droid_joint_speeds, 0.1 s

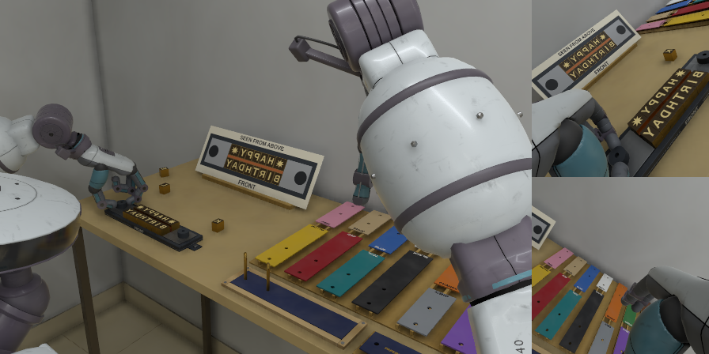R joints 162 62 -61 109 -89 110 -133, 650 -320 287, 0 0 -100, 100 0 0, 119, tips 21 -14 152, 30 130 154, 6 130 155. L joints 141 87 -72 124 94 -69 17, 665 378 15, 3 -6 -100, -92 38 -5, 9, tips 25 -37 133, 26 -77 135, 9 -56 78. Torso joints 79. Base. Camera 25 -616 562, 71 59 -38, 64 -77 1

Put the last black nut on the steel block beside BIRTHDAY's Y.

[0.00, 0.00, 0.00, 0.00, 0.00, 0.00, 0.00, 0.00, 0.000, 0.000, 0.000, 0.000, 0.000, 0.000, 0.000, 0.000, 0.000, -0.09, -0.08, 0.05, -0.29, 0.65, -0.02, -1.13, 1.00, 0.000, 0.000, 0.000, 0.000, 0.000, 0.000, 0.000, 0.000, 0.000, 0.000, 0.000, 0.000, 0.00]
